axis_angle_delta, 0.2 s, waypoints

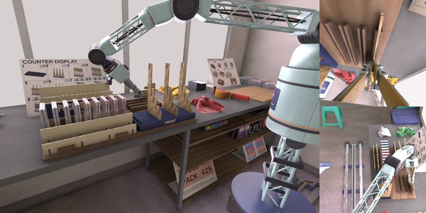R 873 250 67, -35 -62 -71, 87 -49 0, 4. Base. Camera 306 1095 354, 42 -84 -34, -89 -46 4

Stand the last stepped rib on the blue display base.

position: 0.1 0.0 2.0; rotation: 0.90 -0.44 0.03 0.3; gripper: 0.0
base: 0.0 0.0 0.0
